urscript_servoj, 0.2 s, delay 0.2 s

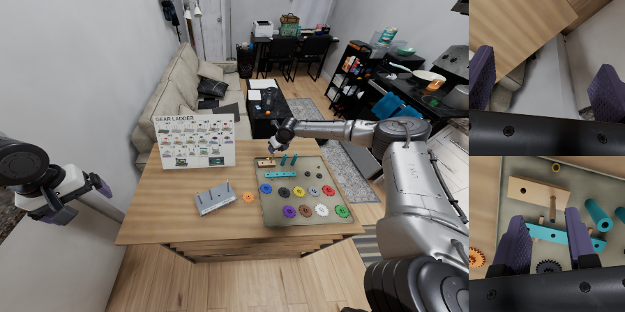R joints 92 74 -116 87 83 -52 -150, 508 -565 152, 25 -6 -97, -23 -97 0, 36. L joints 97 29 -86 85 95 -97 56, 585 137 375, 0 0 -100, 0 100 0, 94. Torso joints 466. Base. Head -40 50. Camera 219 -50 751, 49 -41 -77, -64 -77 0
servoj([1.5994, 1.2976, -2.0293, 1.5218, 1.4556, -0.9069, -2.6132]) # right
rq_move(158) # right
servoj([1.6844, 0.5050, -1.5072, 1.4796, 1.6600, -1.6973, 0.9841]) # left
rq_move(0) # left
set_torso([0.466])
set_base([0.000, 0.000, 0.0000])
set_head([-0.6971, 0.8725])

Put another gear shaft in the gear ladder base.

servoj([1.5864, 1.2980, -2.0288, 1.5041, 1.4612, -0.8927, -2.6301]) # right
set_head([-0.6957, 0.8724])
